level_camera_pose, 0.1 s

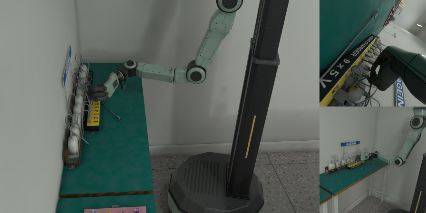R -317 1022 1598, -97 20 -16, 17 5 -98, 0, tips 21 47 129, 25 63 131, 8 54 76, -13 52 68. Base. Camera 1114, 2 56 83, 100 -4 0
R421756649403520484517505402000t500500500i500500500m500500500r500500500 B500500500

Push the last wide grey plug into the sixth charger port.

R421758650403521485517505402000t501505498i501495497
